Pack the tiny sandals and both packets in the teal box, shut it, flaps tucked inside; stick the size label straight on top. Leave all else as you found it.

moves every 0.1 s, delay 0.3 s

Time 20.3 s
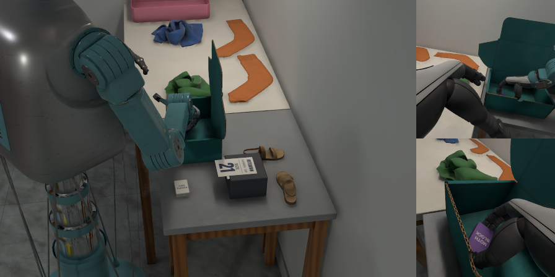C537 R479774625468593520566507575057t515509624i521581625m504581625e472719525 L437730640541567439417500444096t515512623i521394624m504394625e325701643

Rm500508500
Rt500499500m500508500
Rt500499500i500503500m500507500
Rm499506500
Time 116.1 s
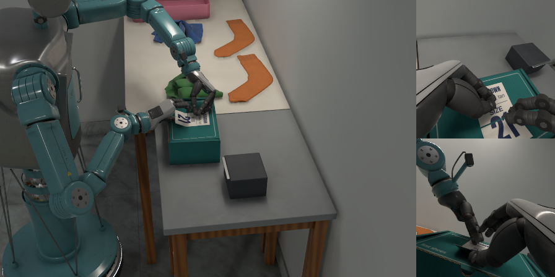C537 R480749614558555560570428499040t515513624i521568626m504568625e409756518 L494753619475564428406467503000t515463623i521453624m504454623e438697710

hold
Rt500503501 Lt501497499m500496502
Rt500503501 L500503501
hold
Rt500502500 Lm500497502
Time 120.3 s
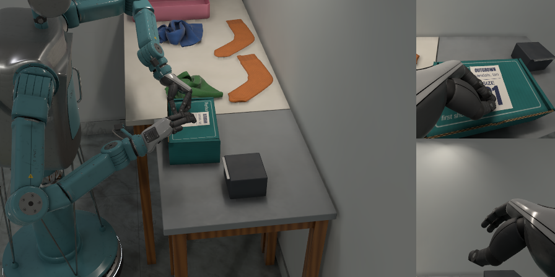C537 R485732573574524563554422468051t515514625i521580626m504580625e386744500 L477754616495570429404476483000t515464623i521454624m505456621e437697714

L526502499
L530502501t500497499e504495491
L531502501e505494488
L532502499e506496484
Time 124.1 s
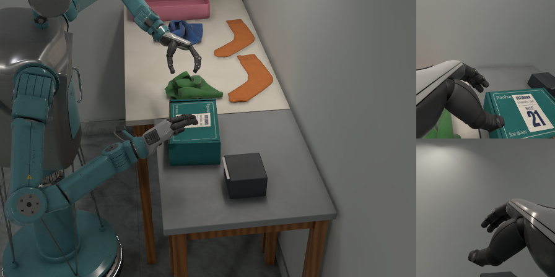C537 R485731572574524563553422466051t515514625i521580626m504580625e385744500 L481732653512567427401500483063t515492624i521414625m504415625e409687742

L502504486501500502500
L505507470502501504500
L508510457502502506500e538496468
L509511451503501506500e541493460
L509511448503501507500
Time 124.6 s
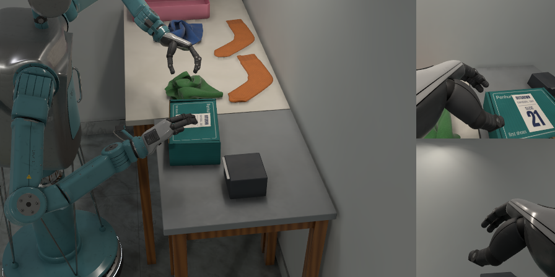C537 R485731572574524563553422466051t515514625i521580626m504580625e385744500 L482733649511568427401498483063t515492624i521414625m504415625e415687738

R500500500 L509511448503501507500
L509512448503502507500
L509512450503502506500e526499451
L507515458502501505500e520501456
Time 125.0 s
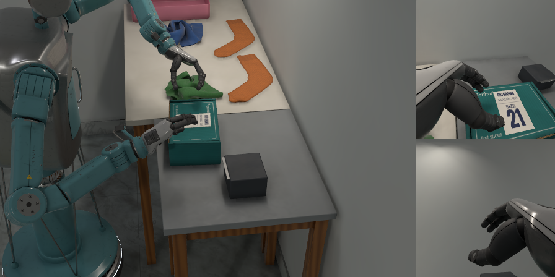C537 R485731571574524563553422466051t515514625i521580626m504580625e385744500 L485738628502571430402489486063t515492624i521414625m504415625e432685720

L505519469501500504500
L503520484501500502500
L502519495
L500517500
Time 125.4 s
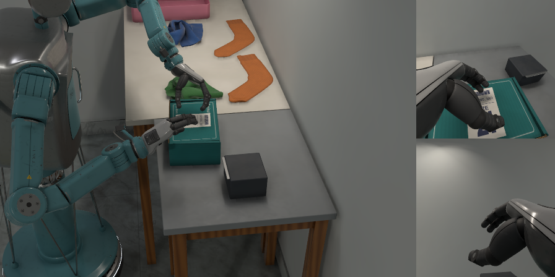C537 R485732571574524563553422466051t515514625i521580626m504580625e385744500 L489744609494574433403480487063t515492624i521414625m504415625e441686702

L500515500
L501511499
L502510497m499497501
L503509496m498495502
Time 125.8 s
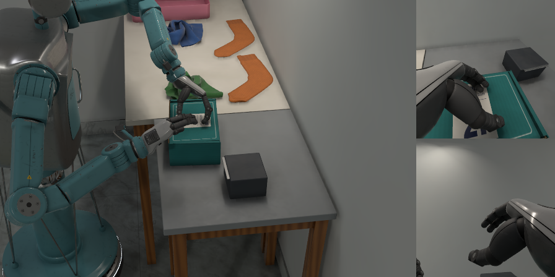C537 R485731572574524563553422466051t515514625i521580626m504580625e385744500 L489751606494574433403480487062t515492624i521414625m505416625e442691700

L504508494m498492503
L504507495
L502507496m498487504
L501507497m498485504
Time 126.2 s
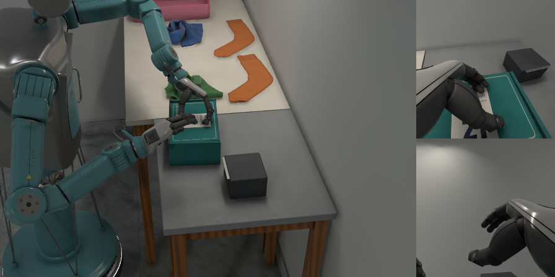C537 R485731572574524563553422466051t515514625i521580626m504580625e385744500 L491752606495574433403481487059t515492624i521414625m505422623e443692699

Lm498483504
Lm498481504
Lm498479504
L500506499m498477504e500499498
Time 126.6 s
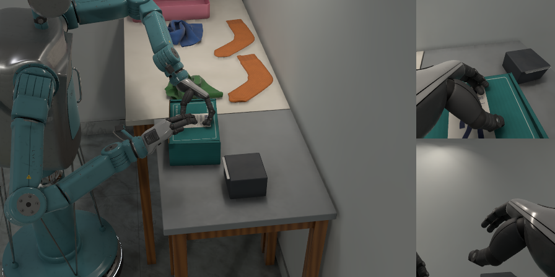C537 R485731572574523563553422466051t515514625i521580626m504580625e385744500 L492752605495574433403481487058t515492624i521414625m504423623e443692698

L500496499m498476504e499492499
L501485502m498476503e498487502
L500477511499500500500m498482500e495484512
L497473522498500498500m500503499e490482525
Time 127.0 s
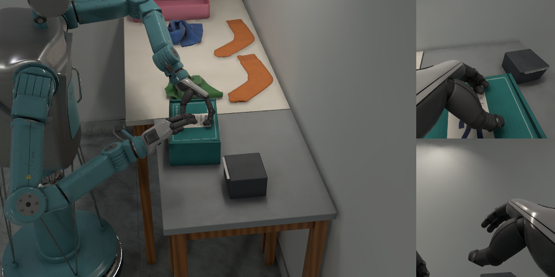C537 R485731572574523563553422466051t515514625i521580626m504580625e385744500 L492751604494574433403481487061t515492624i521414625m504418625e443691698

L493477534498500496500m501513499
L492485544497500495500m502515499
L492489548497500494500m501510499
L491490549497500494500e472501546
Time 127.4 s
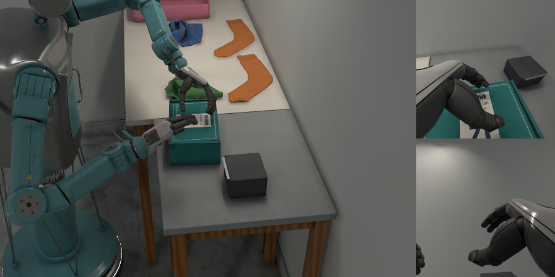C537 R485731571574523563553422466051t515514625i521580626m504580625e385744500 L491741613497573432402483487068t515492624i521414625m503404627e439684707

L491490548497500494500e468500544
L492491547497500494500e467502539
L493492542498500494500
L494493536498500495500
